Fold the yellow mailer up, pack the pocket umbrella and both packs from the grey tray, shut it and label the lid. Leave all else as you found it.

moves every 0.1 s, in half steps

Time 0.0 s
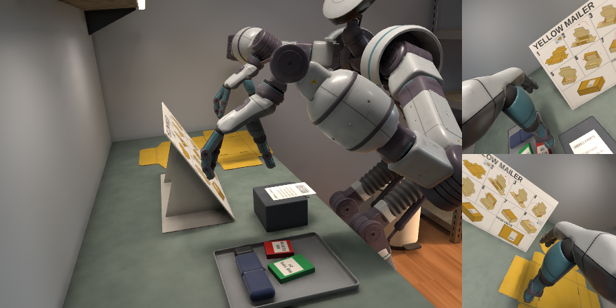C519 R503572573500600499401500485119t521486652i530630654m506630655e507523692 L499577448501600500599499514119t521513652i530370654m506370654e616588435

hold
B499502500
B498506498
B496512496
B494518495
B491523494
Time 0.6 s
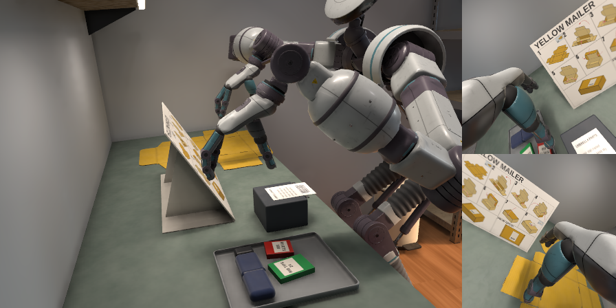C519 R504572571500600499401500486119t521486652i530630654m506630655e510523689 L499577446501600500599499513119t521513652i530370654m506370654e616588432

B490528492
B488532491
B488536490
B487538489
B487539489
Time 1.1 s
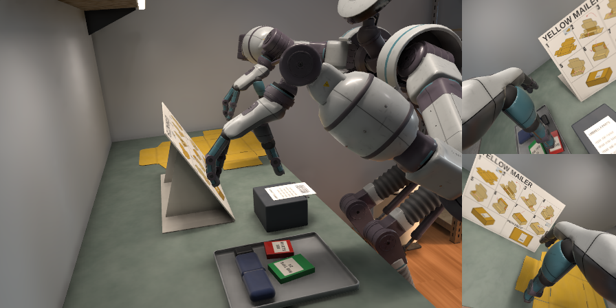C519 R511572560500600499401500489119t521486652i530630654m506630655e521523678 L503577435501600500599499510119t521513652i530370654m506370654e619588418

B486539489
B486538489
B487536489
B488533491
B490529492
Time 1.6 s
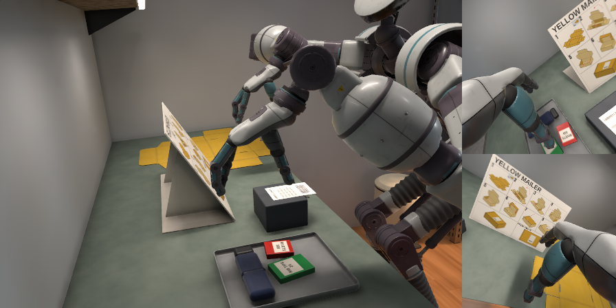C519 R520572547500600499400500493119t521486652i530630654m506630655e533523665 L506577423501600500600499506119t521513652i530370654m506370654e622588401

B491525493
B493520494
B495514496
B498507498
hold
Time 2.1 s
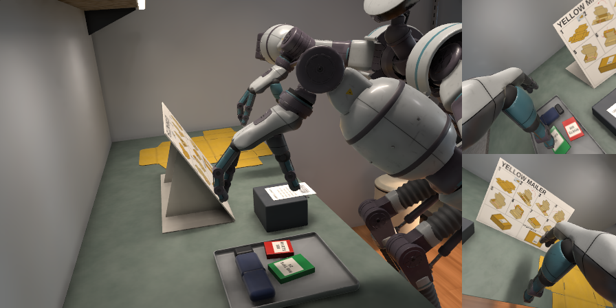C519 R523572541500600499400500495119t521486652i530630654m506630655e539523659 L508577417501600500600499505119t521513652i530370654m506370654e623588393

hold
hold
hold
hold
hold
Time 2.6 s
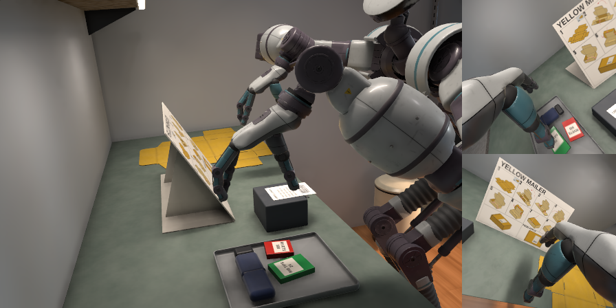C519 R523572541500600499400500495119t521486652i530630654m506630655e539523659 L507577418501600500600499505119t521513652i530370654m506370654e622588394

hold
hold
hold
R500502500 L500502500
Re501496502 Le504496502
Re503492500 Le508492504
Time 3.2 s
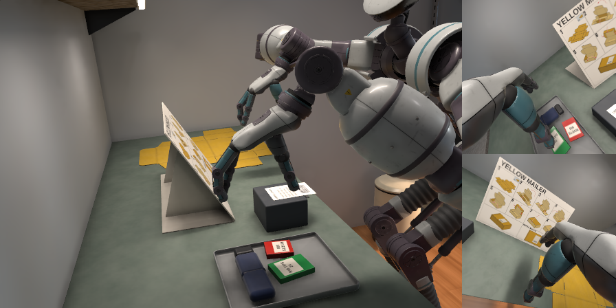C519 R523573541500600499400500495119t521486652i530630654m506630655e539523659 L507577418501600500600499505119t521513652i530370654m506370654e623588394

Re503486500 Le511486504
Re504486502 Le512486506
R500502500e504484502 Le515486506
Re504484502 Le515484506
Re506482501 L500504500e516482508
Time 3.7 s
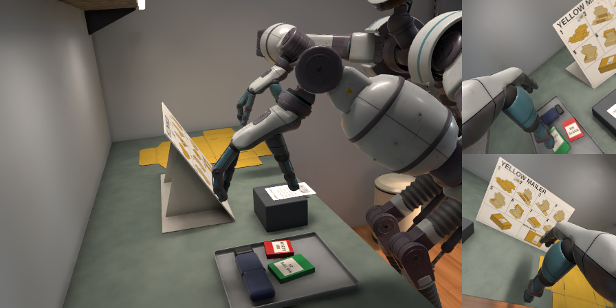C519 R523572541500600499400500495119t521486652i530630654m506630655e540519659 L507577418501600500600499505119t521513652i530370654m506370654e626584395

R500502500e506480501 Le516478508
Re506478501 Le517478509
Re506480501 Le517478509
Re506478501 Le517476509
R498502501e506476501 L499500498e516476508
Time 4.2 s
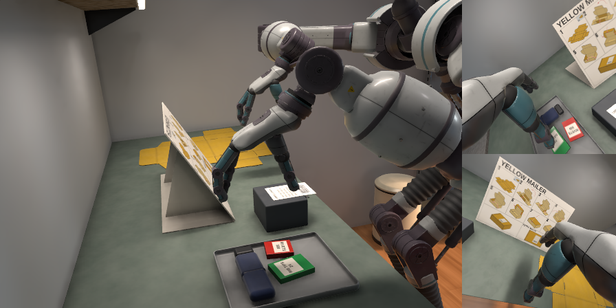C519 R523573541500600499400500495119t521486652i530630654m506630655e541514659 L507577418501600500600499505119t521513652i530370654m506370654e630578397

Re506478501 Le515476509
Re506478501 Le515476509
Re507476499 Le516476511
Re506474498 Le516476511
R500498500e506474498 L500498500e513476510
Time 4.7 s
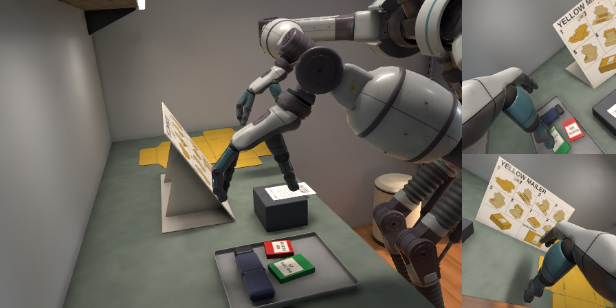C519 R523573541500600499400500495119t521486652i530630654m506630655e543508659 L507577418501600500600499505119t521513652i530370654m506370654e634572399

Re506478498 Le512478509
Re504482499 Le509482508
Re504486499 Le506488505
R500498500e503490500 L500498500e504490505
Le502494503
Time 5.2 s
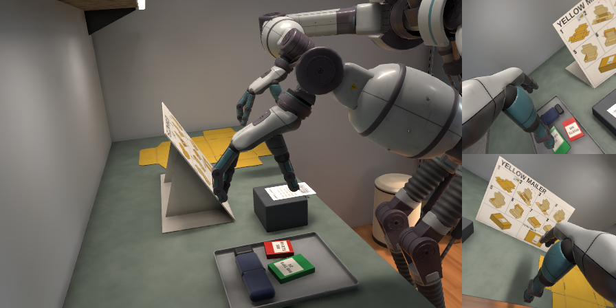C519 R523573541500600499400500495119t521486652i530630654m506630655e544503659 L507577418501600500600499505119t521513652i530370654m506370654e636568401

hold
hold
hold
hold
Li499500500m500502500
Li497500500m500524498
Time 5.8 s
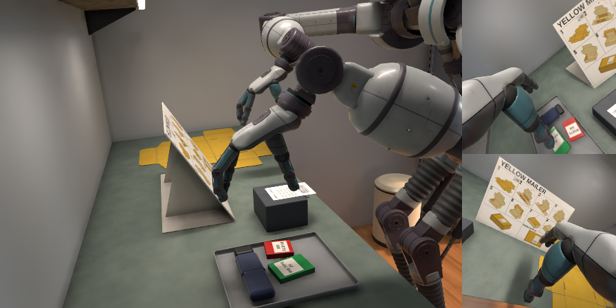C519 R523572541500600499400500495119t521486652i530630654m506630655e544503659 L507577418501600500600499505119t521514652i529370654m506372654e636568401

Li494500500m500553482
Li493500499m502566454
Lm503547449
Lm502520464
hold
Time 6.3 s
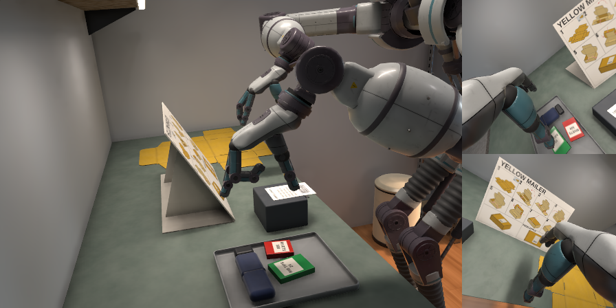C519 R523572541500600499400500495119t521486652i530630654m506630655e544503659 L507577418501600500600499505084t521514652i522374654m508445600e636568401

Lm500502492
Li499501500m500501494
R489500519500498500500t500503501i500497501m500496500 L495500526500504500500t500497501i499504501m500500496
R473502546500496500500t500507501i500493501m500493500 L488502570501510502500t500493501i500506500
R458504570500494500500t500510501i500490501m500490500e542494574 L483504605501516502500t500490501i500507499
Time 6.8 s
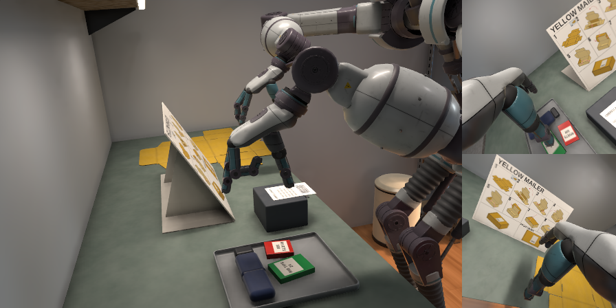C519 R519573546500600499400500493112t521492653i530623655m506625654e546503663 L506577426500600501600500500074t522508653i521382656m508446593e634569402

R455504578500492500500t500511500i500490500m500490500e547492577 L481504616501518502500t500489500i500508499
R455504578500492500500t500510500i500491500m500489500e550494575 L481504616501518502500t500490500i500508499
R456506574500494500500t500510500i500490500m500489500e551500572 L482508610503518500500t500490500i500509500
R455506573498494501500t500510500i500490500m500489500e552500566 L482506610503518500500t500490500i500510495
R455508573498494501500t500511500i500490500m500489500e549500560 L480508612503518500500t500490499i501511490
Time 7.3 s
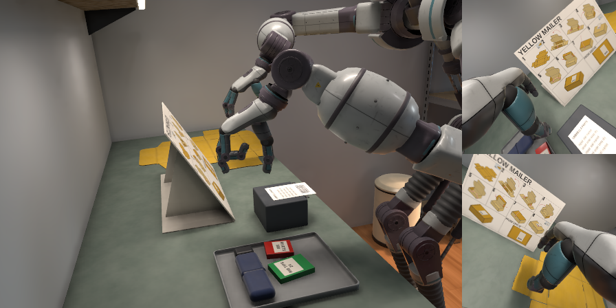C519 R509574563500600500401500487082t522506653i530609655m506609654e558502681 L502579452500600501599501486053t522494653i521396653m508446593e623574410

R455508576500492500500t500505500i500496500m500495500e550496558 L479508613502516503500t500490493i502510485
R455506576500492500500t500509500i500496500m500497500 L480508612504516502500t502489485i503509486
R455506576498494501500t500499500i500499500m500499500 L480508612504518502500t502490482i501503492
R456510574498494501500t500502500i500496500m500496500 L480510612503518500500t501495489i501503496
R456512574500492500500t500505500i500496500m500498500e541502537 L479512610501518502500t500495494
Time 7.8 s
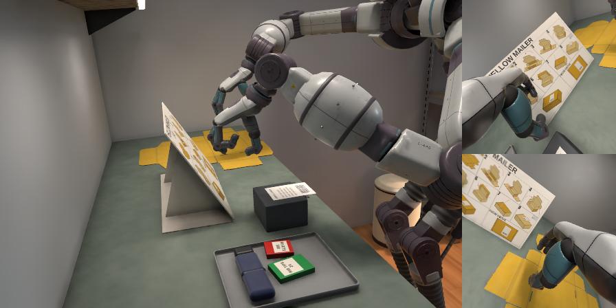C519 R497576584500600499402500480067t522514653i530601655m506601655e570503693 L496581483499600503595502470029t524477635i525409635m508446593e610580422

R455512573500492500500t501520498i500488499m500494499e537498532 L479512610501518502500t500498501
R455512573498494501500t500501500i500499500m500499500e535498529 L477514611502518503500t501492498i501507498m500500497
R456514574498494501500i500502500e534500527 L477514611504516502500t500500499i500500501m501500500
R456516574501492502500e530502522 L477516611504516502500t500499499i500502500
R455516573501492502500e526502520 L478516608502518503500t500502500i499497501m500500502e455516566
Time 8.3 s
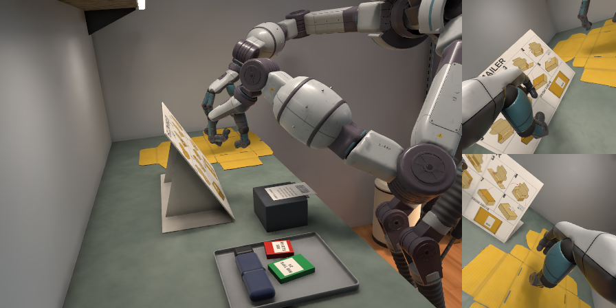C519 R485580602500600500404500473062t521517653i530599655m506599655e578502700 L490584511498600505590504456024t524473634i525412635m509446593e598585436

R457520572498494501500e523504517 L476518610502518503500i500498500
R458526573498494501500e518504514 L478524608503518500500
R455518573500494503500e517502512 L473516609502518503500
R458524570501494502500 L476524610502518503500
R460530569500494500500 L474528606502516503500
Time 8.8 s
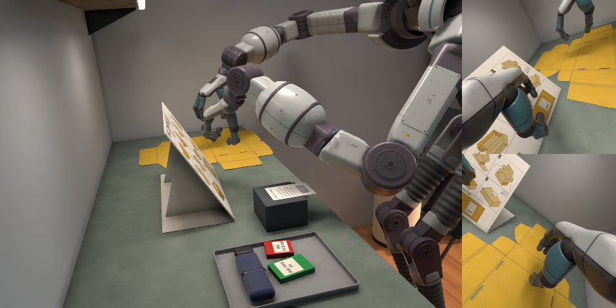C519 R474586620500600500405500468062t521517653i530599655m506600655e583503703 L484590539498600507582506442025t524474634i525410635m508446593e586587453

R459532568500492500500 L473530605504516502500
R459538568500492500500 L471536603504516502500
R459542565500492503500e499510498 L470538605502518503500
R464550561500494503500 L469546600502518503500
R467556556501494502500 L465550595502518503500e472492562
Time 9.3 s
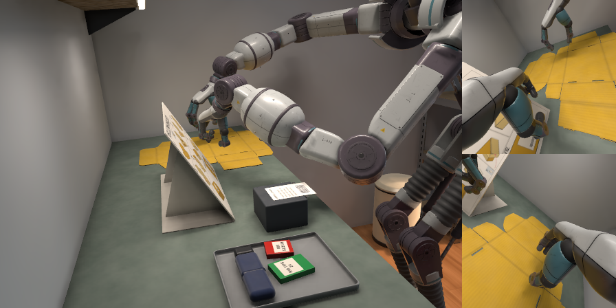C519 R465595634500600500408499462062t521517653i530599655m506600655e582506703 L478598562498600509573508432025t524474634i525410635m508446593e578587471

R473564546500494500500 L463562587504514502500e466480541
R477570538 L460572576502510503500e469480539
R484568525501498502500 L463572554501504502500
R491556515 L473564534
R496534505 L483540513
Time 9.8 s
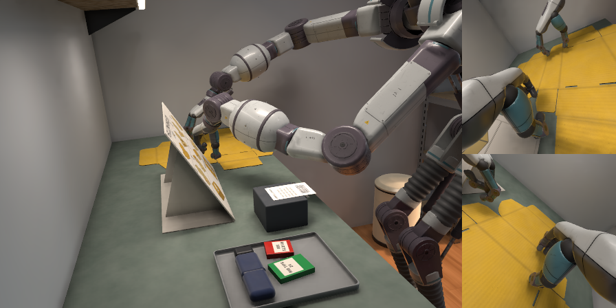C519 R460613643500600500409500459062t521517653i530599655m506600655e579513700 L468615580498600509567508426025t524474634i525410635m508446593e571584482

L494520502
L499504498501500502500
L500500497
hold
hold
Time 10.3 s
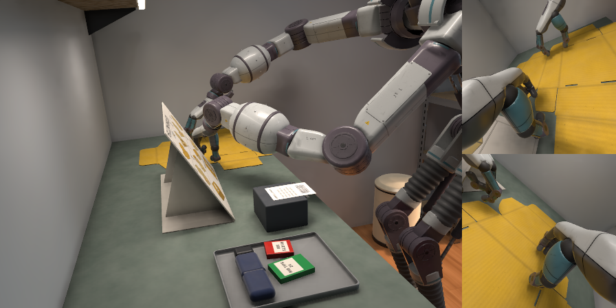C519 R460613643499600500409499459062t521517653i530599655m506600655e579514700 L468617580498599510567509426025t524474634i525410635m508446593e572584483

Re507516502
Re514534505
R503502500e516546505
Re515546503
Re514544502
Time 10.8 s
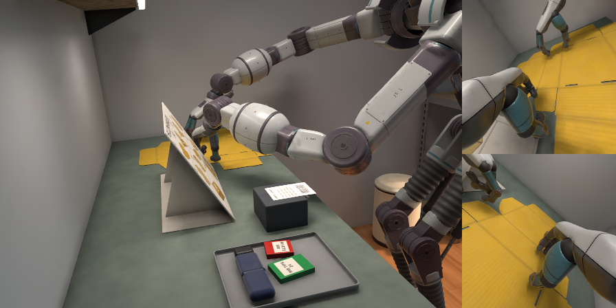C519 R460613643499600500409499459062t521517653i530599655m506600655e581522700 L468617580498599510567509426025t524474634i525410635m508446593e572585483

Re516546501
Re514548499
Re515548496
R499502498e512548493
Re511548491
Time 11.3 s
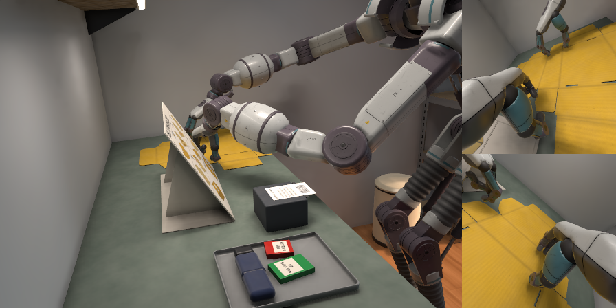C519 R460613643499600500409499459062t521517653i530599655m506600655e585533700 L468616580498599510567509426025t524474634i525410635m508446593e572584483

Re513550490
R500500500e513552490
R502500499500500500500e513552487
Re511554484
Re510552480
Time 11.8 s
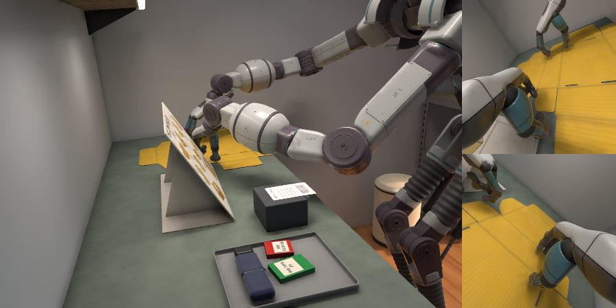C519 R460613643499600500409499459062t521517653i530599655m506600655e588546697 L468617580498599510567509426025t524474634i525410635m508446593e572585483

Re510554477
Re508556474
R500502497e508558471
Re507560467
Re505560464
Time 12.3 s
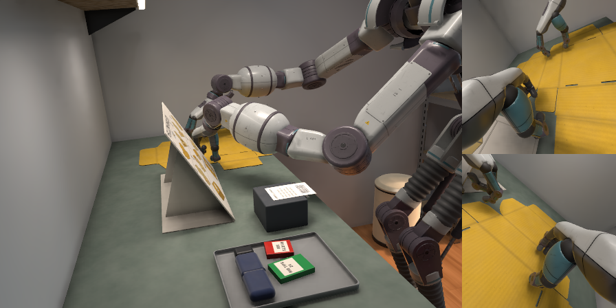C519 R460613643499600499409499459062t521517653i530599655m506600655e591560691 L468617580498599510567509426025t524474634i525410635m508446593e572584483

R499500498502498499500e504560459
Re503558455
Re502558450
Re501558446
R500502497e499556443
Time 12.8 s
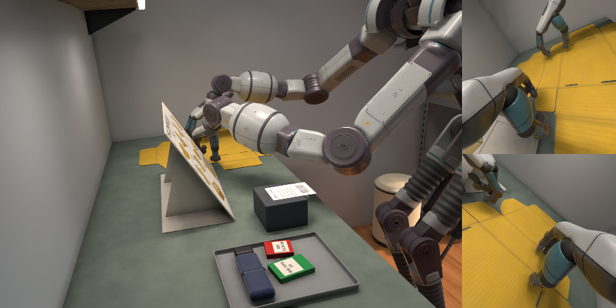C519 R460613643499600499409499459062t521517653i530599655m506600655e592575679 L468617580498599510567509426025t524474634i525410635m508446593e572585483

Re498552438
Re495550435
Re492548431
R498500497e489546427
Re487540424
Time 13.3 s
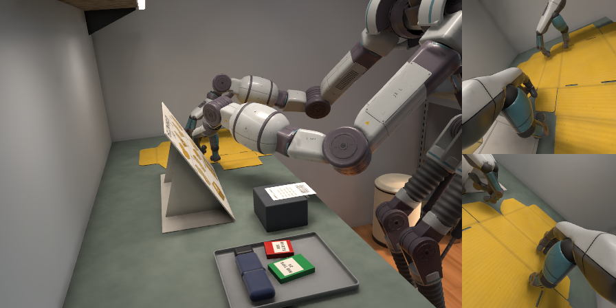C519 R460614643499600499409499459062t521517653i530599655m506600655e591588663 L468617580498599510567509426025t524474634i525410635m508446593e572585483

Re485536423
R499498496e481530421
R498498494e480526419
Re482518431
hold
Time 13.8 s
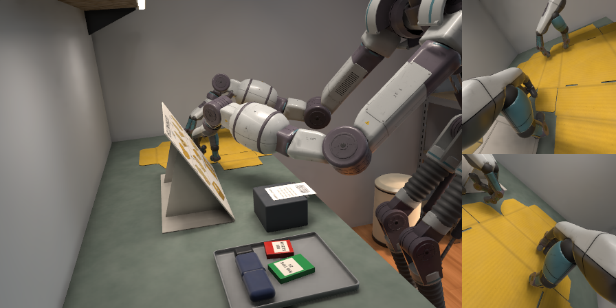C519 R460614643500600499409499460062t521517653i530599655m506600655e587595644 L468617580498599510567509426025t524474634i525410635m508446593e572584483

R499498498
L500500500
hold
hold
R500508490 L494516502
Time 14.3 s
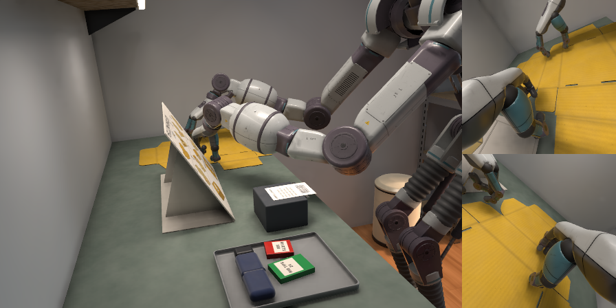C519 R460613643500600500409500459062t521517653i530599655m506600655e587595642 L468617580498599510567509426025t524474634i525410635m508446593e572585483

R502520486 L489530506
R502530486 L492536506
R500528497 L496526505
R500520500 L499514508
L495508514
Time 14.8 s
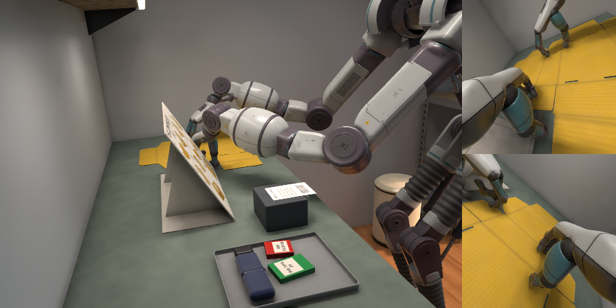C519 R460617641499600500409500459062t521517653i529599655m506600655e588596641 L467622581498599510567509426025t524473633i525410635m508446593e572585485

L493508518t501501500
L495508519
R500520500i501501500 L497508512
hold
Rt501501500
Ri501501500
hold
Rm500499500 Lt503499500
Rt501501501
R500522500i500501501 L498506507
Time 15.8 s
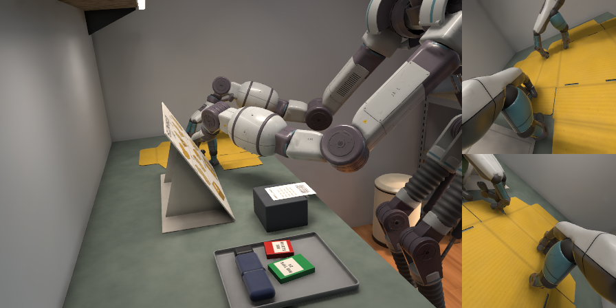C519 R461617641500600501409500460062t521517653i530599654m506599654e588596641 L466622583498600510567509426027t523475633i525410635m508446593e571584488

R500524500 L497500510
Rt502501500 L497496512t503499500
R498526501 L497494512
L497494510t504498499
L497494510
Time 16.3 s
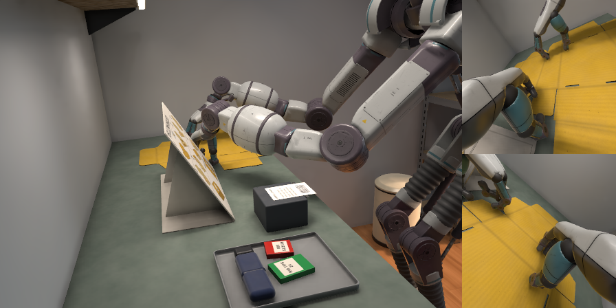C519 R460617641499600500409499459062t521516653i530598655m506599654e588596641 L466621583497599510567509426028t523476634i525410635m508446593e571584488

Ri500503500 L496492511503500500500t504497498
L497490512
Rt503502500 L497488512508498501500
L497484512517498502500t504496498
L497482512525498506500t504496498
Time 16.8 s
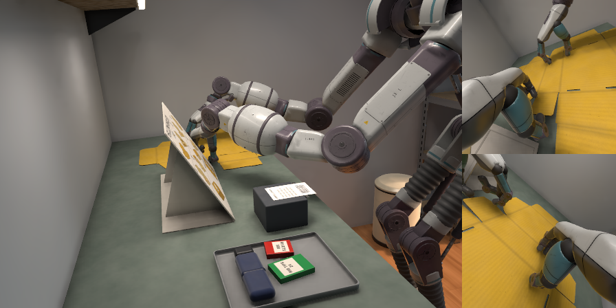C519 R460617641499600500409500459062t521516653i530599654m506599654e588596641 L466617584496598518566516427028t523476634i525410635m508446593e571585487

L497476515531500507500t505495498
L496476521533500507500t504495498
Rt504502501i501502501 L494472528533498507500
L493474533526498505500
L491476540
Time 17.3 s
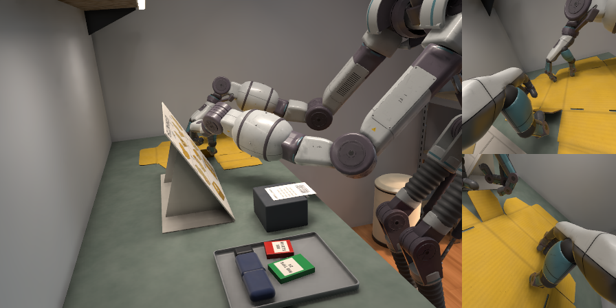C519 R460616641499600500409500459062t521517653i530599655m506599654e588596642 L465608589491591541565536433023t526471630i525410635m508446593e577590486

L490478546
Ri501502500 L489480551
L488492553t501502503
L487508558t500503503
Rt504501500i501502500 L486526557496496498500t499504504
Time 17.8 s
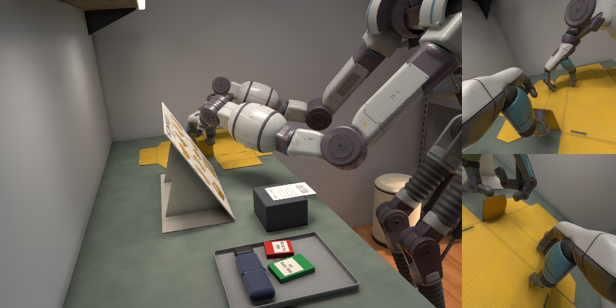C519 R460616641500600501409500459062t521517654i530599655m506599654e587596642 L463604600491591541565536433022t527470632i525410635m508446593e572587494

L485536555486494495500t498504503
L485532549479490493500t498503501e472470542
Ri500502500 L484532545477484490500e466460534
L485534537477480490500t499501500e462458527
L487540525475480491500e464458523
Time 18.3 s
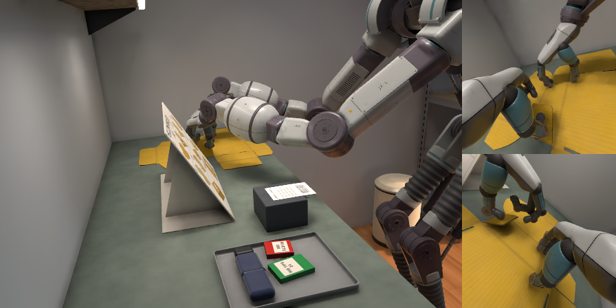C519 R460617641500600501409500459062t521517653i530599654m506599654e587596642 L460613611495597524575520437027t525475634i525410635m508446593e566579504

L491542515477482493500e468460517
L493536508479486493500t499500499e471460512
Rt504502500m500501500 L495528504484490495500e475466507
Ri500502500 L495522504488496497500t500499499e481474505
L497506502493502498500t500499500e481476495
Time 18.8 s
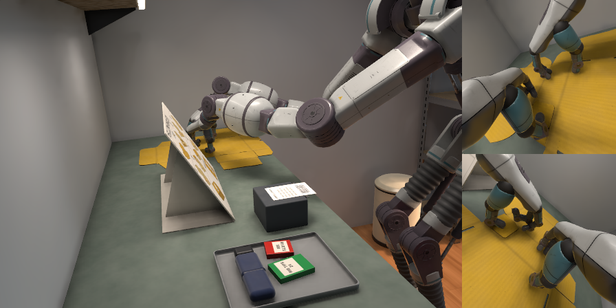C519 R460617641500600501409500459062t521517653i530600654m506599654e587596642 L459620612498600509581507442026t524474633i525410635m508446593e559570507

L497480500497506500500e479472483
L501460494500512500500
L503448488501516502500
Ri500502501 L506454475500518500500
L509464460500516500500
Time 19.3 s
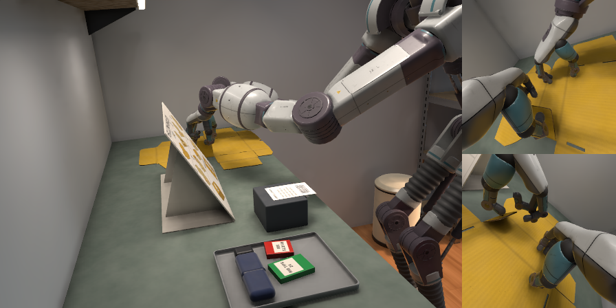C519 R460617641500600500409500459063t521516653i530599654m506599654e587596642 L460609608497600508574507433026t524474633i525410635m508446593e555565501

Rt504502501 L509480453500516500500
L509490453500516500500
L506496465500512500500
Ri500502500
hold
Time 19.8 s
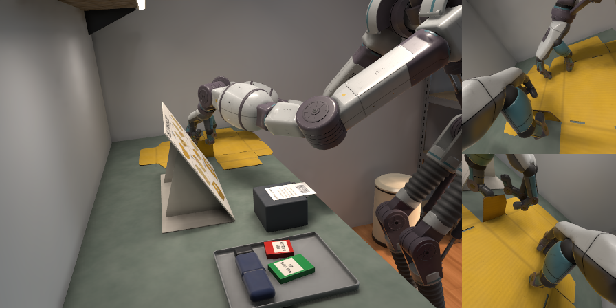C519 R460616641500600501409500459062t521517654i530599655m506600654e587596642 L463607600497600509567509426026t524474633i525410635m508446593e556566491

L497504502
hold
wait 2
Rt505502500 L496506501
L494508502
hold
